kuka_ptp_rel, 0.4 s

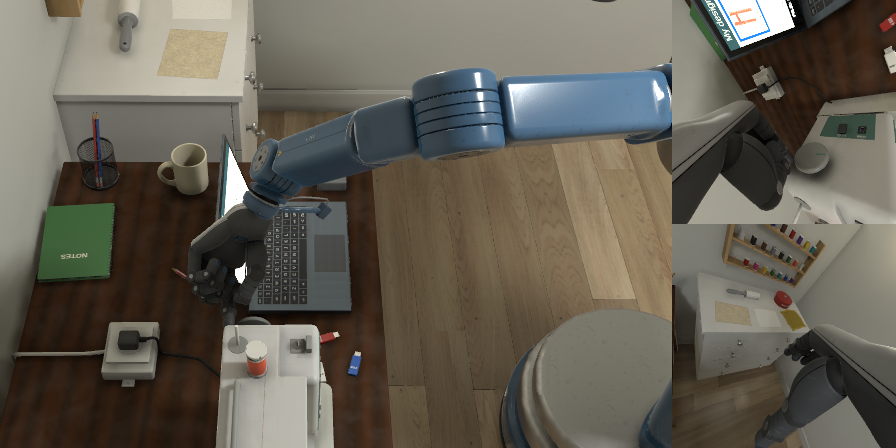R joints 64 -1 -40 82 17 -104 41, 856 73 1192, 0 0 -100, 100 0 0, 136, tips 21 -16 175, 30 148 177, 6 149 178, -18 150 173, -40 147 146. L joints -45 117 0 90 63 -62 13, 504 895 998, -59 71 -38, -71 -23 66, 0, tips 30 -63 114, 24 -68 177, 9 -62 105, -14 -57 94, -32 -55 85. Torso joints 468. Camera -228 1458 2286, 44 -50 -75, -73 -69 3

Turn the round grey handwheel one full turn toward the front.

R: PTP_REL {A1 -0.07, A2 0.06, A3 0.02, A4 0.28, A5 0.02, A6 -0.17, A7 0.03}
L: PTP_REL {A1 6.66, A2 -0.96, A3 -4.30, A4 5.81, A5 -1.83, A6 -2.93, A7 1.94}
L: SET_index({index_x -0.1, index_y -2.2, index_z 0.9})
